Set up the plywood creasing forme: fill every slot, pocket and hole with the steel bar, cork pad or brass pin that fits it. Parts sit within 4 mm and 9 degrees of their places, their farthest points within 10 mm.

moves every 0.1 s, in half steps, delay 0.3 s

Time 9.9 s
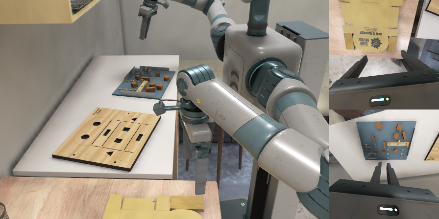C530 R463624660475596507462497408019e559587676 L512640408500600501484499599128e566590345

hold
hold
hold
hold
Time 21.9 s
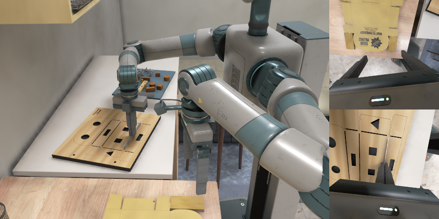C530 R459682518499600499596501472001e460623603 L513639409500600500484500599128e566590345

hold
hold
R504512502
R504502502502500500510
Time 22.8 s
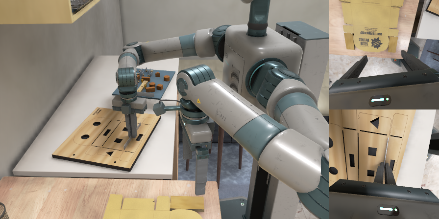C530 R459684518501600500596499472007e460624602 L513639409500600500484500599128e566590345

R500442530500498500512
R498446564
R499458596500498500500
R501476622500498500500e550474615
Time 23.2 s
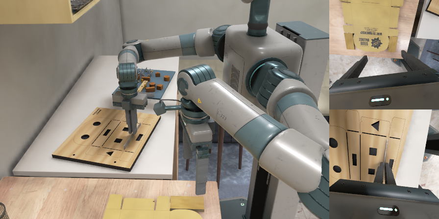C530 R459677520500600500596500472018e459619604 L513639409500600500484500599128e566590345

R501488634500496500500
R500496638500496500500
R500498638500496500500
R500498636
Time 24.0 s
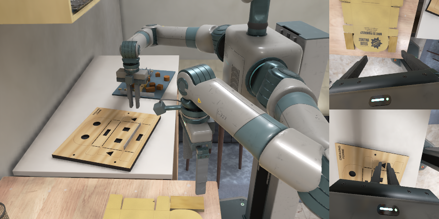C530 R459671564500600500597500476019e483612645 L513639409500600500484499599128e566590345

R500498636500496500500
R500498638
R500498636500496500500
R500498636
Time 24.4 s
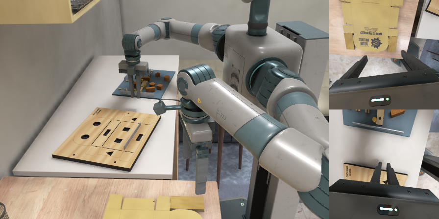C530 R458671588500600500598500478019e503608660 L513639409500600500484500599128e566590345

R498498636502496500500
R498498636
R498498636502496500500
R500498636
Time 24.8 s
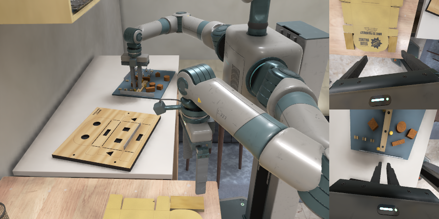C530 R458671613500600500598500480019e521604670 L513639409500600500484500599128e566590345

R500498636502496502500
R500498636
R498498636502496502500
R498498636
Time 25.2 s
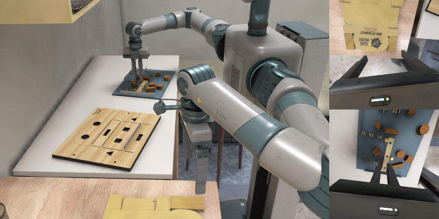C530 R457671637501600500598499482019e534600674 L513639409500600500484500599128e566590345

R499498632500496500500
R499500626
R500502614502496500500
R501506598
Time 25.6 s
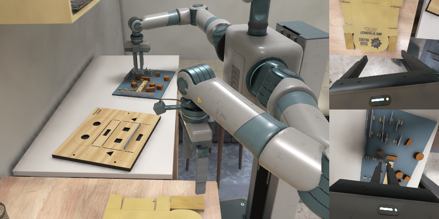C530 R457671662500600499599500484019e540597675 L513639409500600500484500599128e566590345

R501508582
R501512562
R501516546
R501516526
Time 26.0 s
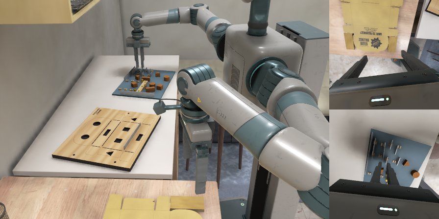C530 R456672681501600499599499486019e541597675 L513639409500600500484500599128e566590345

R501514514
R502508504
hold
hold
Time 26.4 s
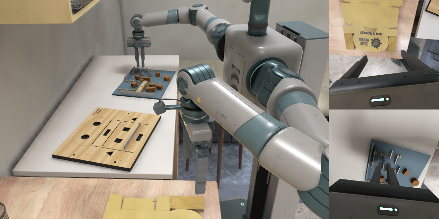C530 R456675687500600500599500486019e540598675 L513639409500600500484500599128e566590345

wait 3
R502496496
hold
R502496496
hold
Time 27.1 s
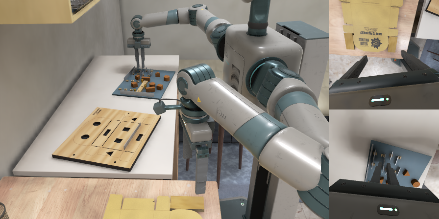C530 R456676687500600500599500486019e540598675 L513639409500600500484500599128e566590345

hold
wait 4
R502508498500496500490
R502518500500494502500
R502526500
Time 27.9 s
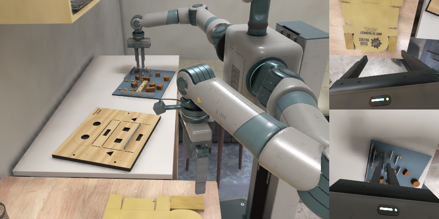C530 R456676687500600500599500486019e540598675 L513639409500600500484500599128e566590345

R502526500
R502522498
R502516498
hold
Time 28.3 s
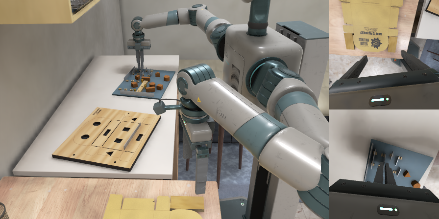C530 R456679687500600500599500489007e540598675 L513639409500600500484500599128e566590345

hold
hold
R502498498500500500493
hold
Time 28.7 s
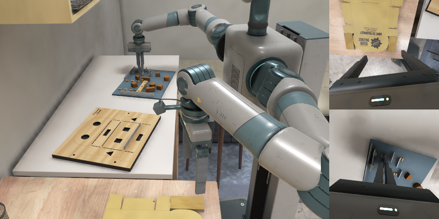C530 R456682687500600500599500489007e539598675 L513639409500600500484500599128e566590345

hold
hold
hold
hold
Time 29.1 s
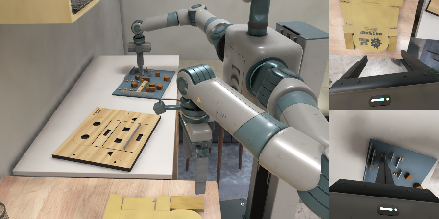C530 R456682687500600500599500489001e539598675 L513639409500600500484500599128e566589345

R500484498
R502468498
R502444500
R500430494500498500500
R500434462500492500500
R496446426500484500500
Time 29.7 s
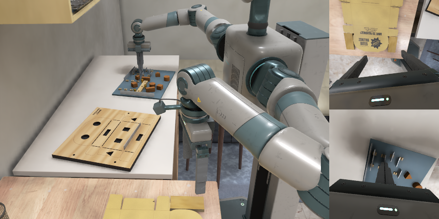C530 R456679687500600500599500489001e540598675 L513639409500600500484500599128e566590345

R494464391500478500500
R493480377500474500500
R491490369500472500500
R491496367498472500500
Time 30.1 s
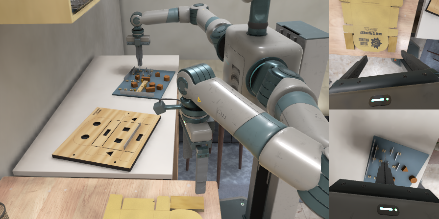C530 R456669679500600500600500495001e541597675 L513639409500600500484500599128e566589345

R491498367498472500500
R491498367498472500500
R493498367498472498500
R491498367498472498500
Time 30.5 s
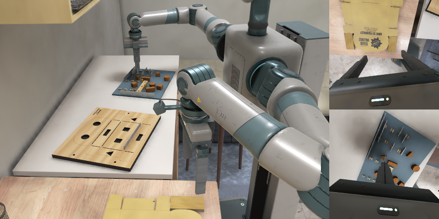C530 R454667656499600501599501512001e536598674 L513639409500600500484500599128e566589345

R491498367500472500500
R491498367500472500500e423526474
R493498369500472500500e416524465
R491498369498472500500e414526461
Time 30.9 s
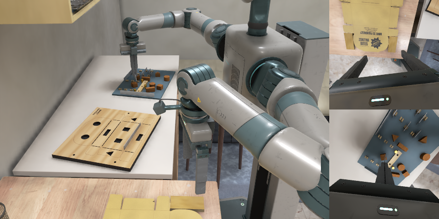C530 R452667632500600500596500529001e525603671 L513639409500600500484500599128e566589345

R491498369498472500500e410528455
R491498367498474500500e405528447
R491498367500472500500
R491498369500472500500
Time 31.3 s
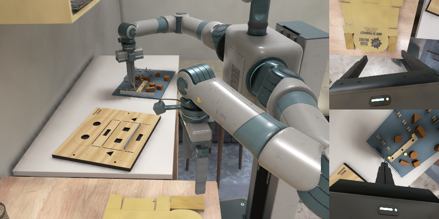C530 R450667609500600501589500545001e510608665 L513639409500600500484500599128e566589345

R491498369498472500500
R493498369498472500500
R493498369498472500500
R491498369500472500500
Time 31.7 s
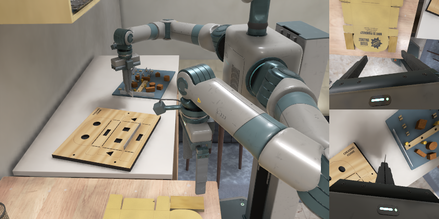C530 R448667585500600501580500560001e493613653 L513639409500600500484500599128e566590345

R491498369500474500500
R491498369498472500500e418492393
R493498369498472500500e426476398
R491496369498472502500
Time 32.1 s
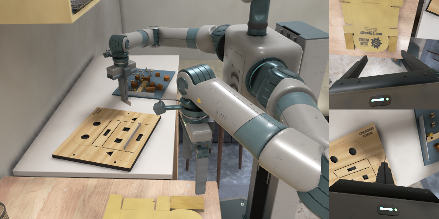C530 R446667561500600500568500573001e476617635 L513639409500600500484500599128e566589345

R491498369498472502500
R491498371498472502500
R491500371500472500500
R493500373500474500500
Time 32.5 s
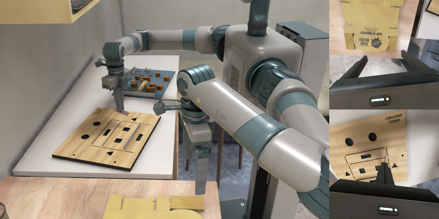C530 R444667538500600500555500584001e463614616 L513639409500600500484500599128e566590345

R493506379498474502500
R494510391498478502500
R495522412498480502500
R496530432498486502500
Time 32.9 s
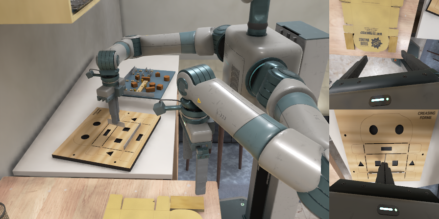C530 R443668514501600501540499592001e455614594 L513639409500600500484500599128e566590345

R498536460498490502500
R499536480
R500530494
R502520500500500500500
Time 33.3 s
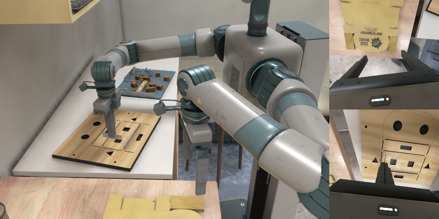C530 R441672498500600500529500596001e454617581 L513639409500600500484500599128e566589345

hold
R502502502
hold
hold
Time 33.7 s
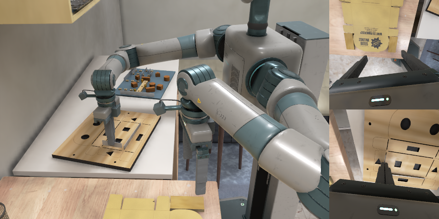C530 R441677497500600500528500596001e454620580 L513639409500600500484500599128e566589345

hold
hold
R502498504
R502498506
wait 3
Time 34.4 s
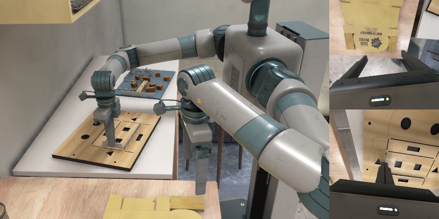C530 R441677497500600500528500596001e454620580 L513639409500600500484500599128e566590345

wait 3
R500504504
R500508504
R500510504
R500510502
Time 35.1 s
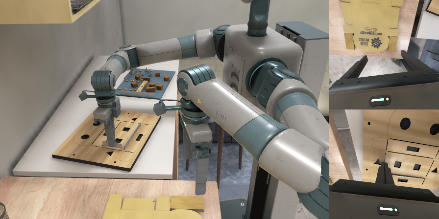C530 R441678497500600500528500596001e454620581 L513639409500600500484500599128e566590345

R502512502
R502514502
R502518502
R502524502
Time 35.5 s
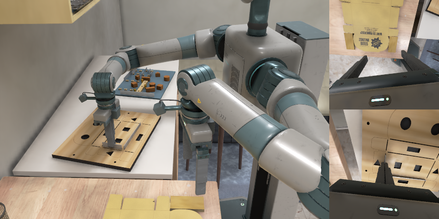C530 R441680497500600500528500596001e454621581 L513639409500600500484500599128e566590345

R502532502
R502538504
R504536504
hold
